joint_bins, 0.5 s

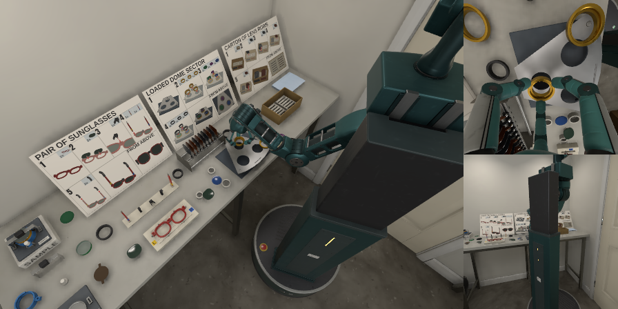R joints -91 28 103 -39 -108 -133, 135 440 77, 1 -1 -100, -91 -42 0, 41, tips 0 -28 152, 26 15 152, -26 15 152. Torso joints 677. Base. Camera -548 277 965, 55 16 -82, 30 -95 2

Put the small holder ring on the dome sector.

127 127 127 129 130 129 46 128 128 128 128 128 127 128 128 128 128 128 128 128
